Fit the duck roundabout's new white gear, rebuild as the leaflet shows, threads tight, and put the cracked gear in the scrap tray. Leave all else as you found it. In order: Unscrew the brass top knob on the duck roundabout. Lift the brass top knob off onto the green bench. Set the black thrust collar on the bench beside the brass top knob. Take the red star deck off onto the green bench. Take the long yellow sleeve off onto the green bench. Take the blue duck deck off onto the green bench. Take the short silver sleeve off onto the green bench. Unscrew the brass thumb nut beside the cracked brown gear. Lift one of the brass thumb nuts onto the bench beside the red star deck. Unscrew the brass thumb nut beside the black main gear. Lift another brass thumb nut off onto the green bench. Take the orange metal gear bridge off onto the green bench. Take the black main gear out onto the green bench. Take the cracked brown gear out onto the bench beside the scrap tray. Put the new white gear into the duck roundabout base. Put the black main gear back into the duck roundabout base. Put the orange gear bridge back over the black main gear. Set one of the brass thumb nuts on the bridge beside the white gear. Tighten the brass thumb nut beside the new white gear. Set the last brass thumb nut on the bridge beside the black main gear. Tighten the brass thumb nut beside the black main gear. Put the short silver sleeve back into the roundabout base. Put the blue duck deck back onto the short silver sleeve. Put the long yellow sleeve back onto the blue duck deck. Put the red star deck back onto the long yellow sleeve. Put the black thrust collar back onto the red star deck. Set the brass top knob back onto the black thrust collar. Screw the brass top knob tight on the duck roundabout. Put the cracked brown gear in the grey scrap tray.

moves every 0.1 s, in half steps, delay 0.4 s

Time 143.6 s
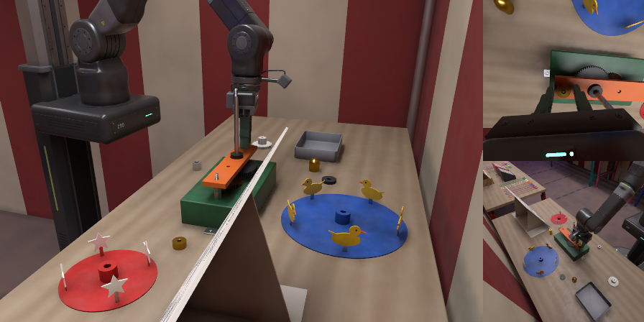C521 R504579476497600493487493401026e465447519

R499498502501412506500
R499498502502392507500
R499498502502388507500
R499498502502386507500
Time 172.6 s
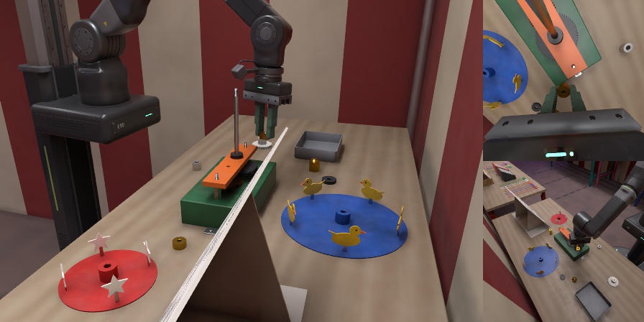C521 R520577480496600494435502576024e473453523

R511564516502514497500
R504548505
R499534502
R499516502
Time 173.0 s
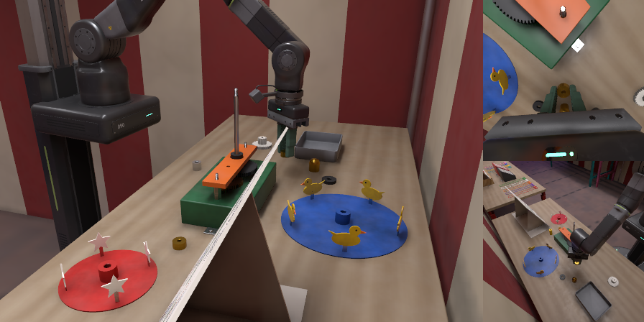C521 R531594489499600499458500591024e483465524

hold
hold
R497500500500500500518
hold
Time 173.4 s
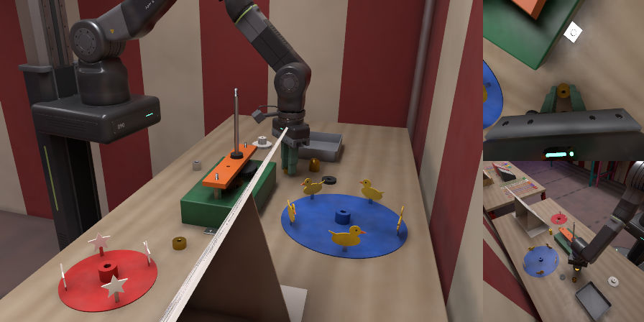C521 R532603490500600500461500592024e487470523

hold
hold
R500494500
R500474500
R498452496500498500528
